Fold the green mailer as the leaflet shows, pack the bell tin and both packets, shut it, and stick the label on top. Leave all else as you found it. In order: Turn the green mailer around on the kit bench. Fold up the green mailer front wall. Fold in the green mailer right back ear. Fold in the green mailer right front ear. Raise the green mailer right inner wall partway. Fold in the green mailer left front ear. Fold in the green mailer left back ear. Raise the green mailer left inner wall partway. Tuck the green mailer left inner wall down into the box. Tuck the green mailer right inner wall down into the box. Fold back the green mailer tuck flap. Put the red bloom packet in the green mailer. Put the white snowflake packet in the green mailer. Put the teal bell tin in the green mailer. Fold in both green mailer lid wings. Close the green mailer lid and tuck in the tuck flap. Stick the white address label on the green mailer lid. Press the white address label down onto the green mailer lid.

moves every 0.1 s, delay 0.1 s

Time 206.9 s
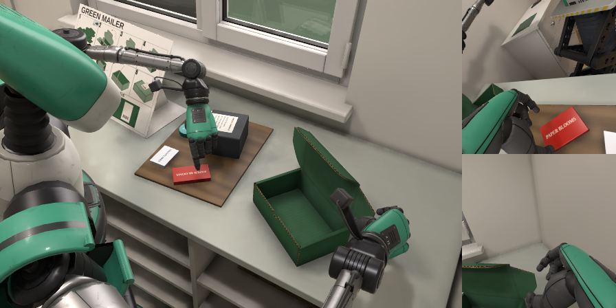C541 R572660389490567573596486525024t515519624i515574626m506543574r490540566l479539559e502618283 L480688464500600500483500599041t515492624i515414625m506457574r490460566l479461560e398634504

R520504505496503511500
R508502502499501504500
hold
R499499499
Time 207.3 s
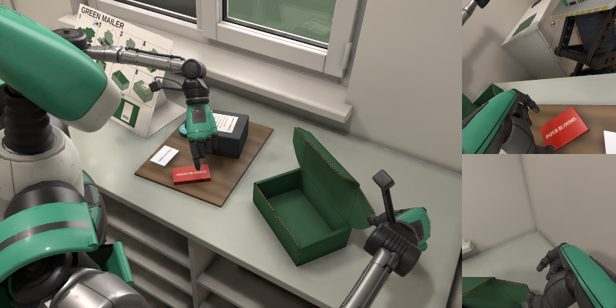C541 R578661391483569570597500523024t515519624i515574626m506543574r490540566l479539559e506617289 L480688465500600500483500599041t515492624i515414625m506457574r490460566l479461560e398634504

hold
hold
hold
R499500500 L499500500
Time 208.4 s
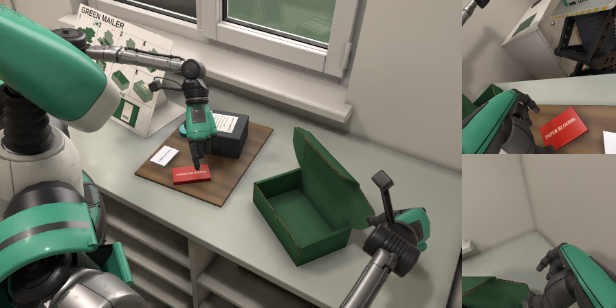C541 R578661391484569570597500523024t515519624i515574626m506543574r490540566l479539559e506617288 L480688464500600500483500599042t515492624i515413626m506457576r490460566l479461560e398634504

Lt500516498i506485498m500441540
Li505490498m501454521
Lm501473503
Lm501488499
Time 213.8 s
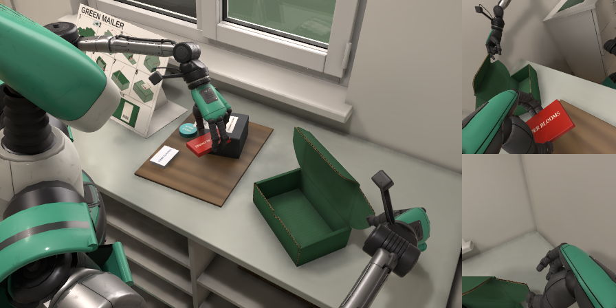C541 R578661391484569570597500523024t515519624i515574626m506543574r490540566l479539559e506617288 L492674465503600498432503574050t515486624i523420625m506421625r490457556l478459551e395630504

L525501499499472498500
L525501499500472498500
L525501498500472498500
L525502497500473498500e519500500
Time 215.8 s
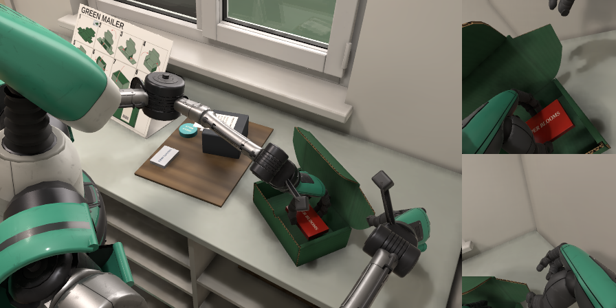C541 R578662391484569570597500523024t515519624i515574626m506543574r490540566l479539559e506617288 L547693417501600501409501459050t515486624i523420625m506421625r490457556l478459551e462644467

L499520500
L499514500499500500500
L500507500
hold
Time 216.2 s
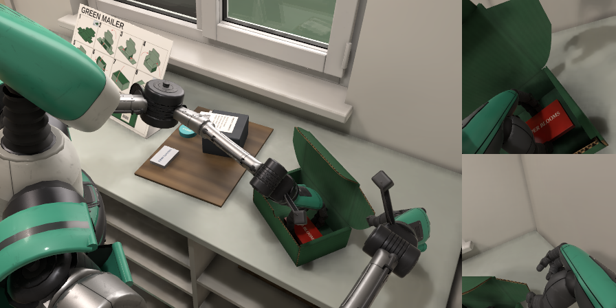C541 R578662391484569570597500523024t515519624i515574626m506543574r490540566l479539559e506617288 L547703417500600500409500459050t515486624i523420625m506421625r490457556l478459551e461648465

hold
Lt501482497
hold
Lt500491499i500504500m500504500
Lt499500500i500501500m500501500
Lt500501500i500499500m500499500
Lt500501500i500498500m500498500
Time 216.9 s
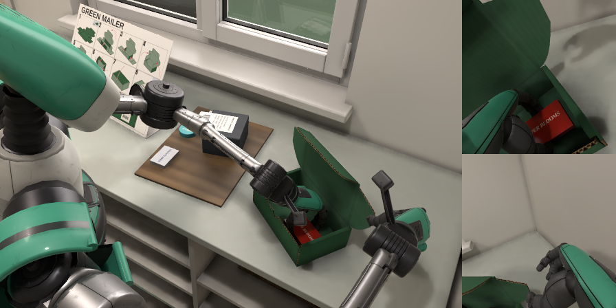C541 R578661391484569570597500523024t515519624i515574626m506543574r490540566l479539559e506617288 L547703417500600500409500459052t515487624i523420625m506420625r490457556l478459551e461648465

Lt500501500i500497500m500498500
Lt500502500i500497500m500497500
Lt500505500i500496500m500496500r500501504l500501501
L500499500t500503500i500498500m500497500l501502505
Lr500502507
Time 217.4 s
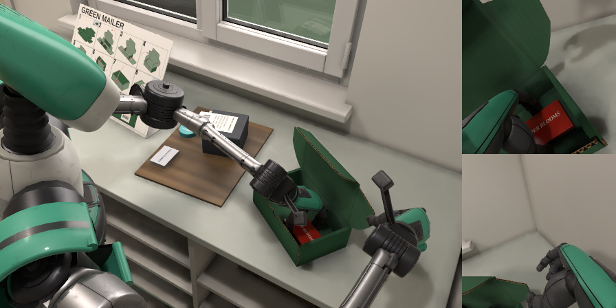C541 R578661391484569570597500523024t515519624i515574626m506543574r490540566l479539559e506617288 L547703417500600500409500459061t515491624i523415625m506415625r490458558l478459552e461648465

Ll500501503
Lr500500503l500500502
Lr500500502l500500502
L499485500501500499500r500500502
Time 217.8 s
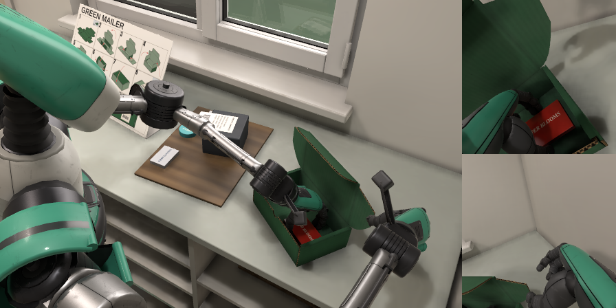C541 R578661391484569570597500523024t515519624i515574626m506543574r490540566l479539559e506617288 L547703417500600500409500459062t514492624i523415625m506415625r490459563l478461556e461648465

L499460500501500498500l500500502
L492444502502501495500r500500502e499477515
L479443506505501490500r500501501e492477524
L469456518505502490500l501500501e480483534
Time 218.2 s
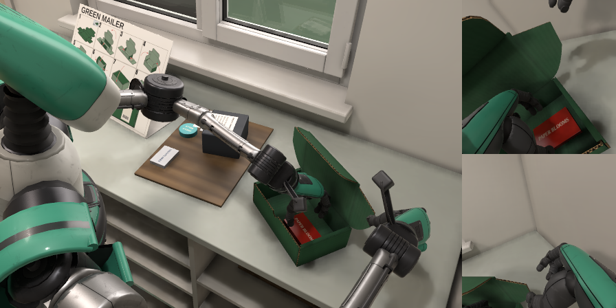C541 R578661391484569570597500523024t515519624i515574626m506543574r490540566l479539559e506617288 L546689418504600502409504459062t514492624i523415625m506415625r490459565l478461559e461643468

L465473535503505495500e466490544
L465488548501508500500e455494548
L466496554499509503500e447495546
L468498556498509504500e442493540
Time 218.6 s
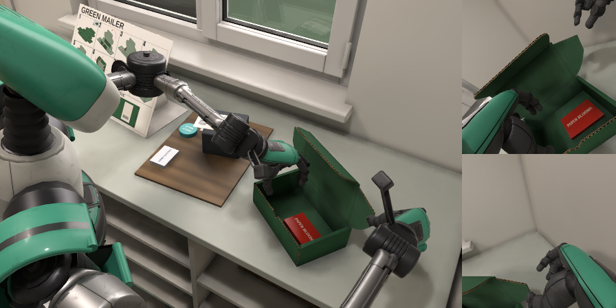C541 R578661391484569570597500523024t515519624i515574626m506543574r490540566l479539559e506617288 L533676430514599506407515466062t515492624i523415625m506415625r490460566l479461559e448638486

L468498556499510504500e438492534
L466499554499511504500e437491527
L463499551499511504500e435490521
L458498544499513503500e433488514
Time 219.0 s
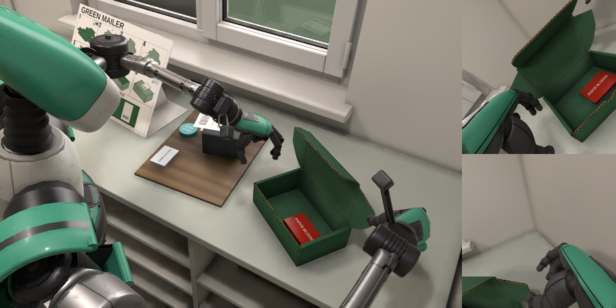C541 R578661391484569570597500523024t515519624i515574626m506543574r490540566l479539559e506617288 L519676454509600503403510480062t515492624i523415625m506415625r490460566l479461559e422635500

L450498535499516503500
L443499527500518503500
L440499522500520503500
L440499520500520503500
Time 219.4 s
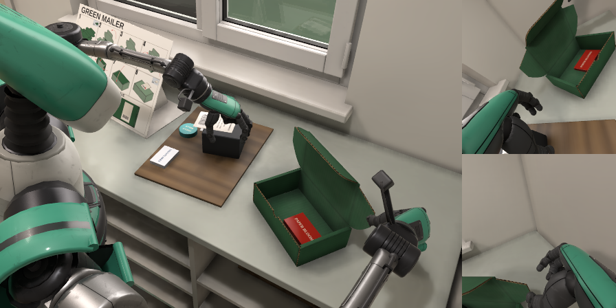C541 R578661391484569570597500523024t515519624i515574626m506543574r490540566l479539559e506617288 L498675469506600501400506502062t514492624i523415625m506415625r490460566l479461559e392629504

L441499520500520503500
L441500521500520503500
L440502521499520503500
L452515519499517503500e468494479
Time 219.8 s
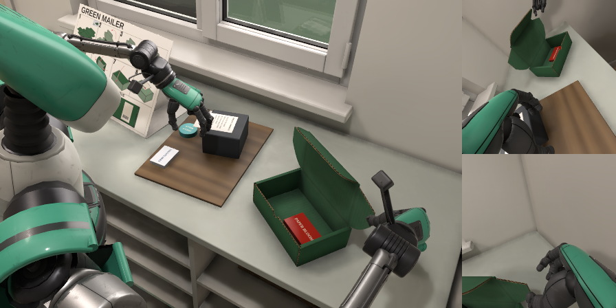C541 R578661391484569570597500523024t515519624i515574626m506543574r490540566l479539559e506617288 L469675479502600501406502534062t514492624i523415625m506415625r490460566l479461559e360620492

L474536517499511502500e489501493
L491540513e502503502
L497524507
hold
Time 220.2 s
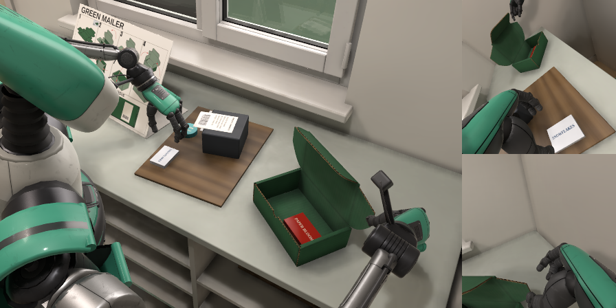C541 R578662391484569570597500523024t515519624i515574626m506543574r490540566l479539559e506617288 L459686485501600500411501546062t514492624i523415625m506415625r490460566l479461559e357621490

hold
hold
hold
L495516494500501500500t500501500i500499500m500498500
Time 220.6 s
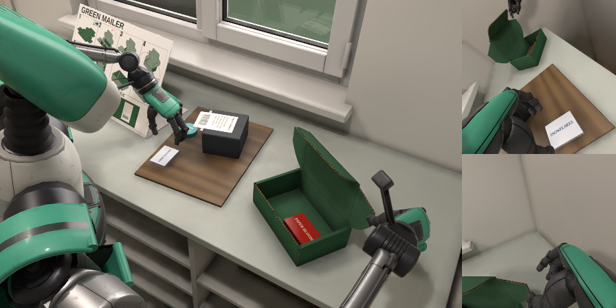C541 R578661391484569570597500523024t515519624i515574626m506543574r490540566l479539559e506617288 L459688485500600500411500546062t514492624i523415625m506415625r490460566l479461559e358621490

L491530489500502500500
L491529491
L495521495
L498517498
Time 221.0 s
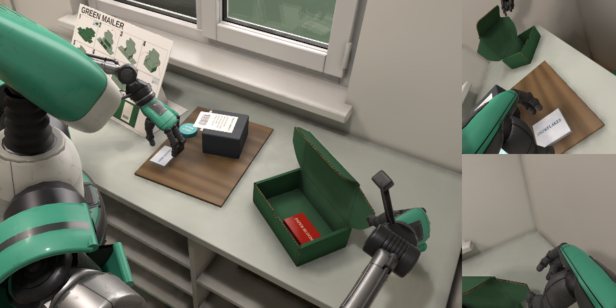C541 R578661391484569570597500523024t515519624i515574626m506543574r490540566l479539559e506617288 L456697483500600500412500548064t514492624i523414625m506413625r490460566l479461559e358621490

L500514500
L500509500
hold
hold
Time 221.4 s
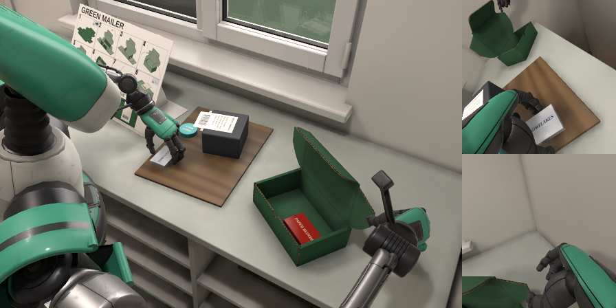C541 R578661391484569570597500523024t515519624i515574626m506543574r490540566l479539559e506617288 L456703482501600500412501548064t514493624i523414625m506413625r490460566l479461559e359621491

hold
L500500501t501497500i500503500m501503501
L500499501t501495500i500505500m501505500
Li500505500m500505500
L499499500t500495500i500505500m500505500
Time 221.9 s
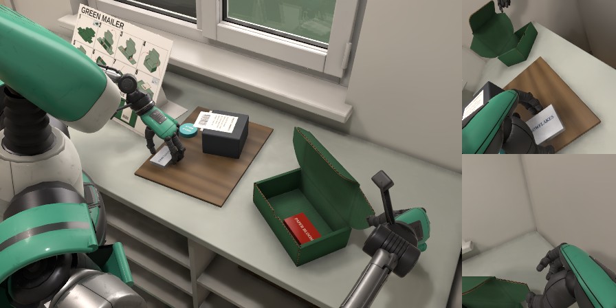C541 R578661391484569570597500523024t515519624i515574626m506543574r490540566l479539559e506617288 L456703482501600500412501548060t515490624i523416625m507415625r490460566l479461559e359621491

Lt500496500i500505500m500505500
Lt500496500i500505500m500505500
Lt500496500i500505500m500505500
Lt500501500i500505500m500505500
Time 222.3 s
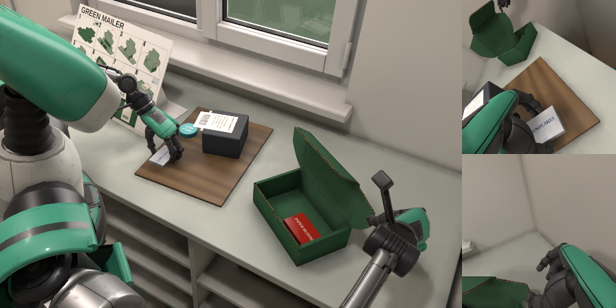C541 R578661391484569570597500523024t515519624i515574626m506543574r490540566l479539559e506617288 L456702482500600500412500548049t515486624i523422625m506421625r490460566l479461559e359621491

Lt500498500i500501500m500501500
Lt500490499i500503499m500503499r500499498l500500499
Lt501482497i500505499m500504498r500500497l500500497
Lt501481497i499507499m500507498
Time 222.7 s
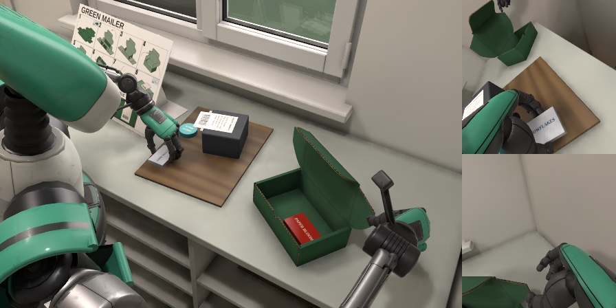C541 R578661391484569570597500523024t515519624i515574626m506543574r490540566l479539559e506617288 L456702482500600500412500548046t515485624i524424625m506423625r490460565l479461559e359621491

Lt501482497i499510499m499509498r500500497l501500497
L500499500m499510498r500500497l501499498
Ll501499498
L500499500r500500497l500500498
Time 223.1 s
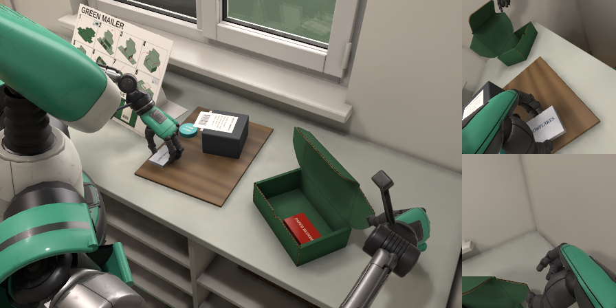C541 R578661391484569570597500523024t515519624i515574626m506543574r490540566l479539559e506617288 L456702482500600500412500548045t515484624i523424625m506424625r490460561l479460555e359621491

L500499500
Lr500499497l500500498
L500499500
hold
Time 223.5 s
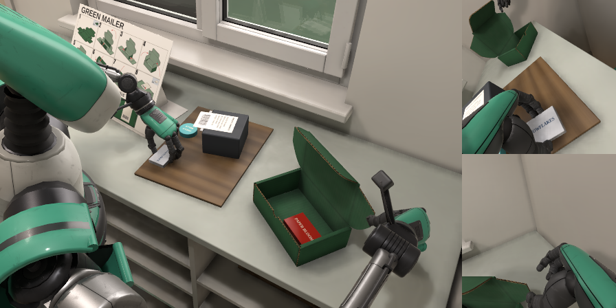C541 R578661391484569570597500523024t515519624i515574626m506543574r490540566l479539559e506617288 L456702482500600500412500548045t515484624i523424625m506424625r490460559l479460553e359621491

Lr499499498l500499499
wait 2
L500487500r500498499l500499499
L500472500
L500456500
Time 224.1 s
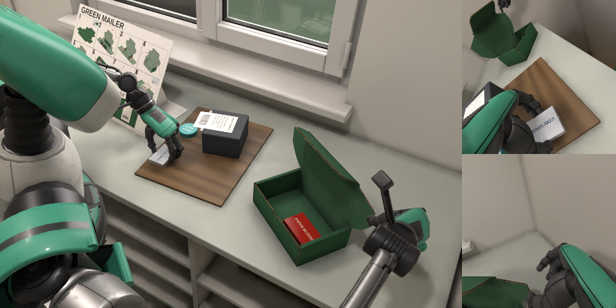C541 R578661391484569570597500523024t515519624i515574626m506543574r490540566l479539559e506617288 L456700482500600500412500548045t515484624i523424625m506424625r490458556l478459552e359621491

L502447499500499500500
L513449495500496500500e497502499
L526459491500491500500e512506510
L542477487499486499500
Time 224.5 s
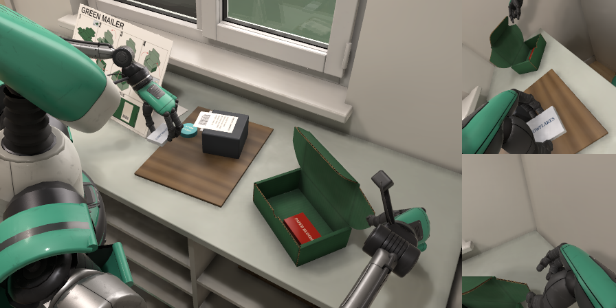C541 R578661391484569570597500523024t515519624i515574626m506543574r490540566l479539559e506617288 L458680482501600500411501545045t515484624i523424625m506424625r490457556l478458551e355619488

L552492484499482498500
L556501482500480497500
L557501481500480497500
L557501480500480497500
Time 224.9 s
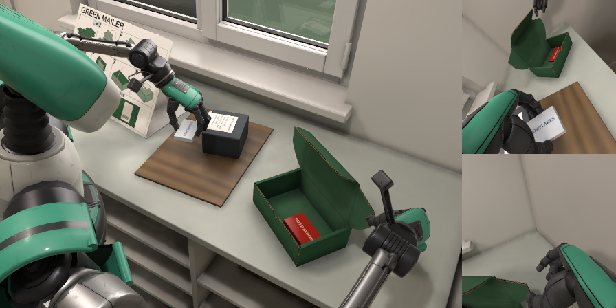C541 R578662391484569570597500523024t515519624i515574626m506543574r490540566l479539559e506617288 L481674474503600500402503519045t515484624i523424625m506424625r490457556l478458551e377625500

L557501480500480496500
L556502480501480496500e567516507
L555502477501481497500e570514500
L549501468501485497500e568513493
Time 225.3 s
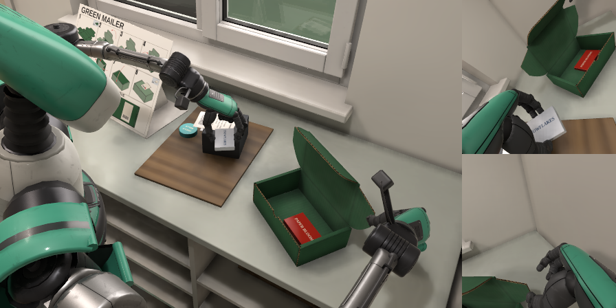C541 R578661391484569570597500523024t515519624i515574626m506543574r490540566l479539559e506617288 L505675466507600501401507490045t515484624i523424625m506424625r490457556l478458551e406632504

L541502457501488496500e564513487
L534502451502490496500e562511481
L530503448502492496500e559510475
L530502448502493496500e557509470
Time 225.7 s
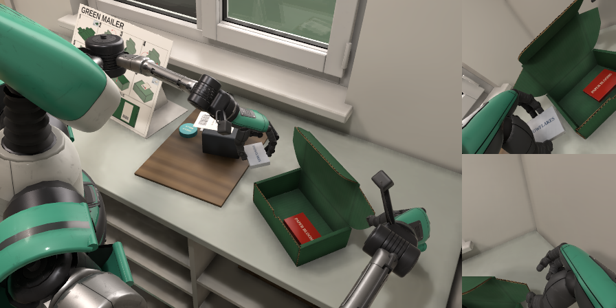C541 R578662391484569570597500523024t515519624i515574626m506543574r490540566l479539559e506617288 L521675451511599503404511474045t515484624i523424625m506424625r490457556l478458551e426636499

L529502448502493497500e554507465
L529502447502493497500e551506459
L530503450501493497500e546504455
L532516462498495503500e536506458
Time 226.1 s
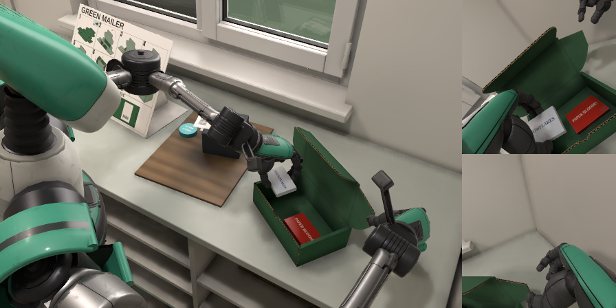C541 R578661391484569570597500523024t515519624i515574626m506543574r490540566l479539559e506617288 L535676426515599507408516463045t515484624i523424625m506424625r490457556l478458551e454640479

L533528476496497509500
L525536490495499510500
L513538498496500508500
L504534502498500505500
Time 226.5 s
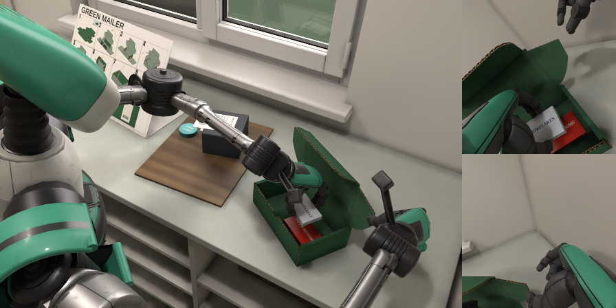C541 R578662391484569570597500523024t515519624i515574626m506543574r490540566l479539559e506617288 L546686417505600503409505459045t515484624i523424625m506424625r490457556l478458551e462643468

L500528501499500502500
L500520501
L500514501
L500507500e500500501
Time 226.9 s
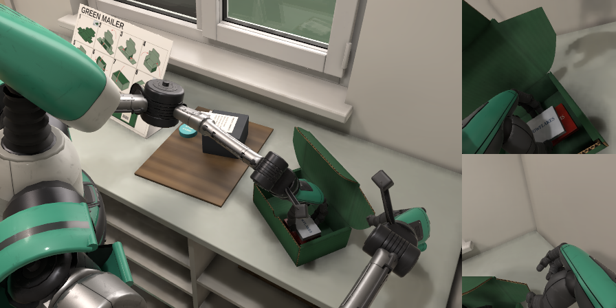C541 R578661391484569570597500523024t515519624i515574626m506543574r490540566l479539559e506617288 L547698417500600501409500459045t515484624i523424625m506424625r490457556l478458551e461648465

hold
hold
hold
hold
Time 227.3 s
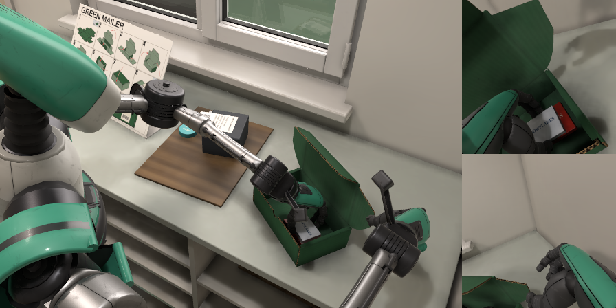C541 R578661391484569570597500523024t515519624i515574626m506543574r490540566l479539559e506617288 L547700417500600501409501459045t515484624i523424625m506424625r490457556l478458551e462648466

Lt501487498i499507499m500506499
Lt500495500i500502500m500502500
Lt500501500i500499500m500499500
Lt500501500i500499500m500499500
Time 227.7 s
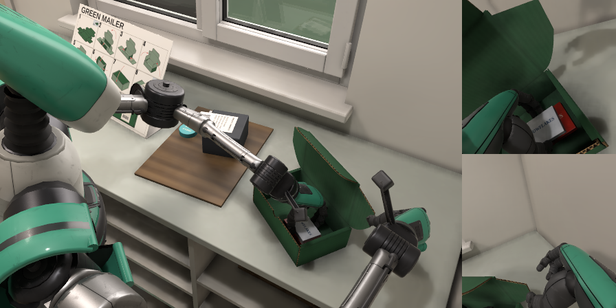C541 R578661391484569570597500523024t515519624i515574626m506543574r490540566l479539559e506617288 L547700417500600501409501459047t515485624i523423626m506423625r490457556l478458551e462648466

Lt500501500i500498500m500498500
Lt500502500i500498500m500498500
Lt500505500i500494500m500495500r500501501l500501501
Lt500506500i500493500m500494500r500501502
Lm500495500r500502506l501502505
Lt500502500r500501504l501501503
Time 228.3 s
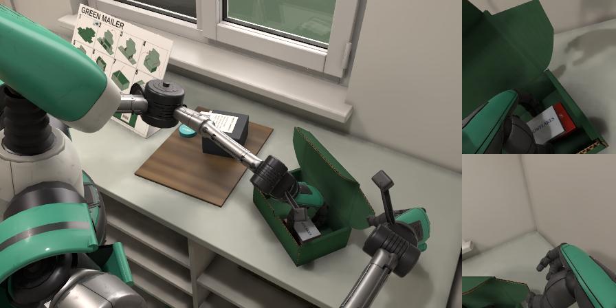C541 R578661391484569570597500523024t515519624i515574626m506543574r490540566l479539559e506617288 L547700417500600501409500459059t515491624i523416626m506417625r490458557l478459552e462648466

Lr500501507l501501506
hold
L499495500r500501504l500501504
L497472501501500498500
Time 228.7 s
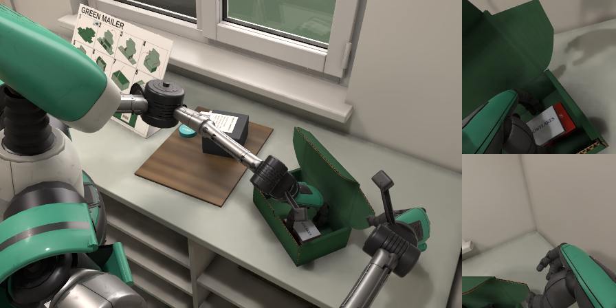C541 R578661391484569570597500523024t515519624i515574626m506543574r490540566l479539559e506617288 L547700417500600501409500459062t515492624i523415626m506415625r490459564l479461558e462648466

L493449502502500495500r500500501
L479445509504500491500e490479524
L466454518505499489500
L462473535503497493500
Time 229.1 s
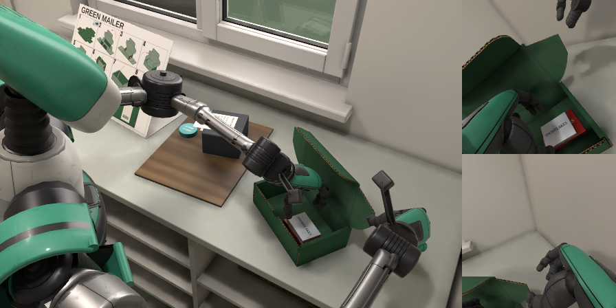C541 R578661391484569570597500523024t515519624i515574626m506543574r490540566l479539559e506617288 L544683419508600504409509459062t515492624i523415626m506415625r490460566l478461559e460642471

L465490549500496500500
L467498556499495504500e458495539
L467499557498495504500e454494536
L467498557498495504500e451493532
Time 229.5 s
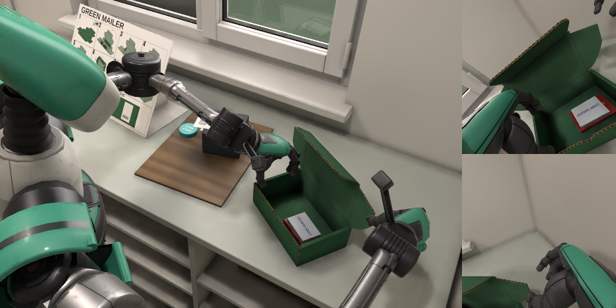C541 R578662391484569570597500523024t515519624i515574626m506543574r490540566l479539559e506617288 L529676437512599506412514454062t515492624i523415626m506415625r490460566l478461560e445639488

L466499557498494504500e449493527
L465498556499493504500e448491523
L463499555499493504500e446491518
L461499553499492503500e445491513
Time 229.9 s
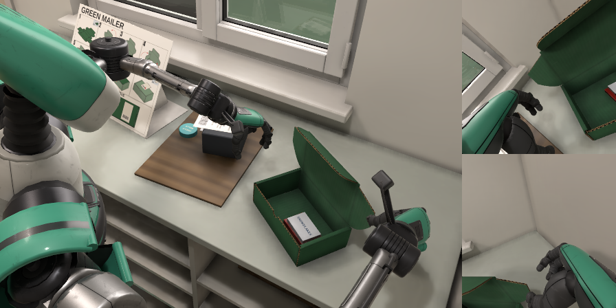C541 R578661391484569570597500523024t515519624i515574626m506543574r490540566l479539559e506617288 L512675464507600504416508446062t515492624i523415626m506415625r490460566l478461560e417635502

L460499551498491502500e443488509
L458500549498491502500e443485504
L458499549499490502500
L458499549499490502500
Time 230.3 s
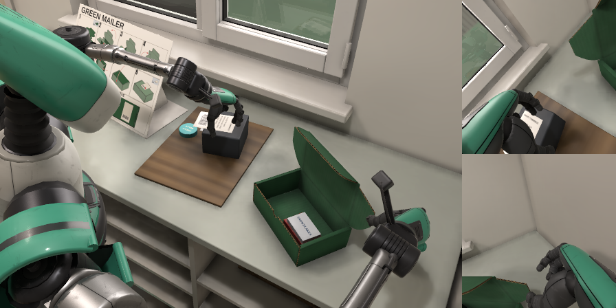C541 R578661391484569570597500523024t515519624i515574626m506543574r490540566l479539559e506617288 L494675486504600502424504435062t515492624i523415626m506415625r490460566l478461560e392630504

L458500550499490502500
L458500550499490502500
L460506547499491502500
L468525536499494501500
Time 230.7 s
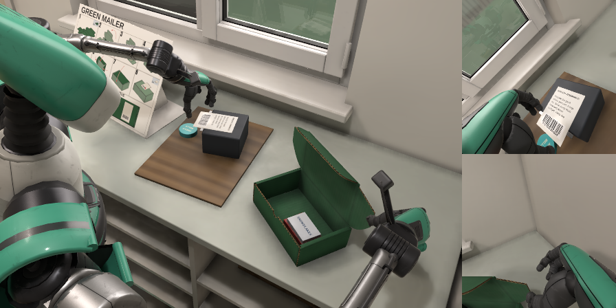C541 R578661391484569570597500523024t515519624i515574626m506543574r490540566l479539559e506617288 L479675504501600501433502426062t515492624i523415626m506415625r490460566l478461560e377625500

L477541523500497501500
L488532511
hold
L500501500
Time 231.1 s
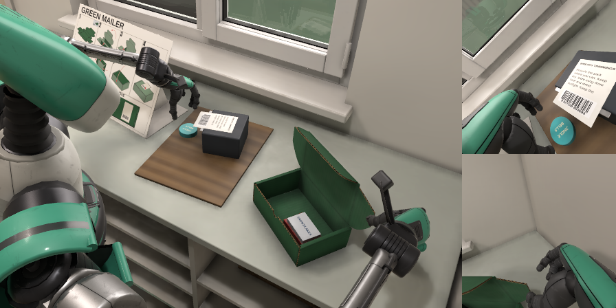C541 R578661391484569570597500523024t515519624i515574626m506543574r490540566l479539559e506617288 L468688515500600500437500422062t515492624i523415626m506415625r490460566l478461560e368623497

hold
hold
hold
L504515493t500505500i500494500m500494500
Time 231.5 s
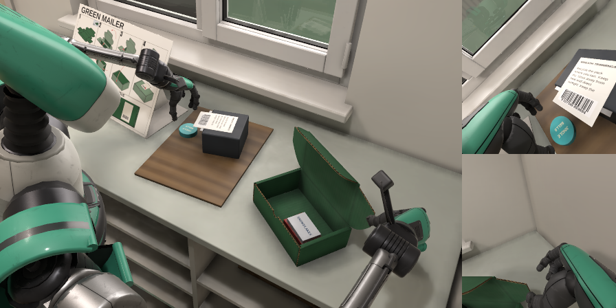C541 R578661391484569570597500523024t515519624i515574626m506543574r490540566l479539559e506617288 L468688515500600500437500422062t515492624i523415626m506415625r490460566l478461560e368623497

L507529486t500506500
L506529488m500495500
L503522495m500498500
L501517499
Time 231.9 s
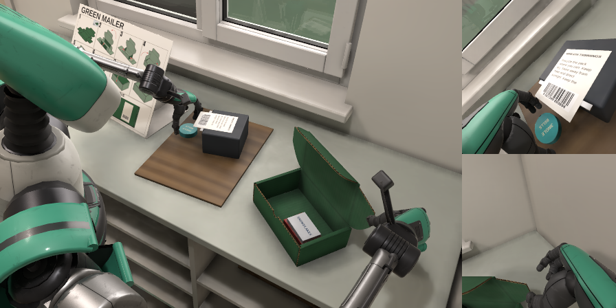C541 R578662391484569570597500523024t515519624i515574626m506543574r490540566l479539559e506617288 L471699511500600500437500422073t515498624i523409626m506409625r490460566l478461560e373626499

L499515500
L500508500
hold
hold
